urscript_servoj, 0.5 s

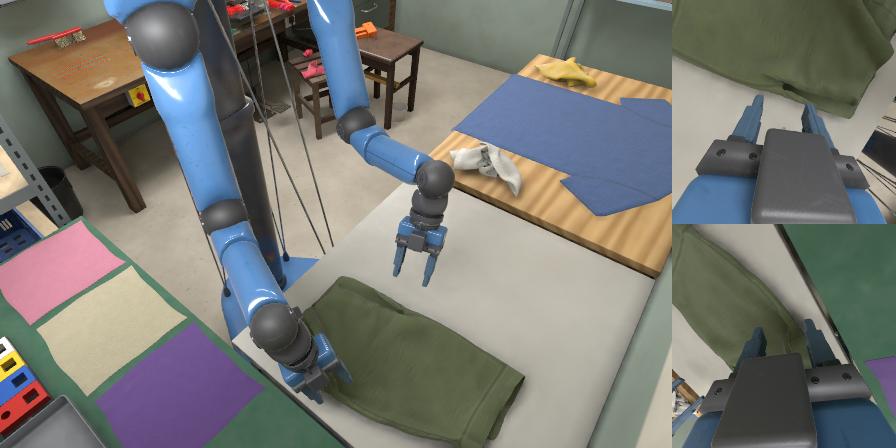R joints 27 9 95 19 -92 4, 514 -359 231, 31 20 -93, -43 -84 -33, 56. L joints -25 18 89 19 -91 -51, 518 -68 270, 9 -40 -91, -98 -20 -1, 56. Torso joints 739. Base. Camera 755 -623 1047, -43 54 -72, 80 60 -3
servoj([0.4759, 0.1540, 1.6538, 0.3267, -1.6050, 0.0685]) # right
rq_move(102) # right
servoj([-0.4350, 0.3124, 1.5498, 0.3320, -1.5969, -0.8857]) # left
rq_move(102) # left
set_torso([0.739])
set_base([0.000, 0.000, 0.0000])

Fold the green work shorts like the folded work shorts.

servoj([0.3568, 0.1702, 1.6776, 0.1570, -1.6310, 0.4846]) # right
servoj([-0.4705, 0.3907, 1.4088, 0.3141, -1.5755, -0.9445]) # left
